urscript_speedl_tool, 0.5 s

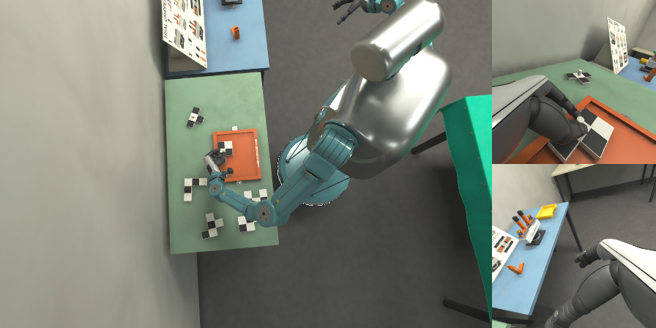R 368 1153 902, -77 59 -22, 1 35 94, 96, tips 15 -12 123, 21 106 124, 4 106 125. L -131 1363 362, 39 60 70, 88 -1 -48, 3, tips 15 -32 124, 16 -56 125, 7 -44 66. Base. Camera 1399, -1 98 22, 100 1 0

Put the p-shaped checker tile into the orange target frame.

speedl(in_tool([0.000, 0.000, 0.000, 0.00, 0.00, 0.00]), a=5) # right
rq_move(0) # right
set_thumb([0.000, 0.000, 0.000]) # right
set_index([0.000, 0.000, 0.000]) # right
set_middle([0.000, 0.000, 0.000]) # right
speedl(in_tool([-0.001, -0.001, 0.001, 0.00, 0.00, 0.00]), a=5) # left
rq_move(247) # left
set_thumb([-0.001, 0.012, 0.003]) # left
set_index([-0.002, -0.012, 0.001]) # left
set_middle([0.000, 0.000, -0.001]) # left
set_base([0.000, 0.000, 0.000])
